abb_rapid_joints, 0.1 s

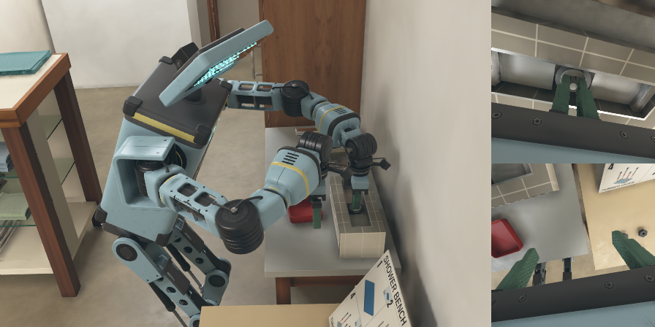R joints 114 42 -78 107 -87 102 -123, 479 -191 201, 0 0 -100, 14 -99 0, 110. L joints 117 -1 -104 52 -78 81 -120, 595 -3 92, -3 -1 -100, 14 -99 0, 11. Torso joints 427. Base. Camera 545 -1333 1087, -18 83 -53, 98 17 -7
T_ROB_R: MoveAbsJ [114.3,41.6,-77.9,106.5,-86.7,101.6,-122.7], vmax, fine, tool0;
T_ROB_R: g_MoveTo 109.8;
T_ROB_L: MoveAbsJ [116.8,-0.7,-104.2,52.4,-77.8,81.1,-120.4], vmax, fine, tool0;
T_ROB_L: g_MoveTo 11.0;
Set_torso [426.7];
Set_base [0.0,0.0,0.0];

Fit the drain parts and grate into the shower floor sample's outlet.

T_ROB_L: g_MoveTo 26.0;
Set_base [0.0,0.1,0.0];
